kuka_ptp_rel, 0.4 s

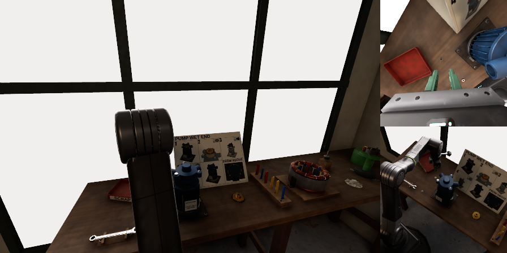R joints -19 29 71 0 80 54, 570 102 907, 0 0 -100, -58 -81 0, 26. Torso joints 264. Base. Camera -76 -8 1350, 95 -9 -30, -10 -100 0

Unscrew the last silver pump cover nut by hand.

PTP_REL {A1 2.89, A2 -7.55, A3 -3.24, A4 -0.22, A5 10.72, A6 37.21}
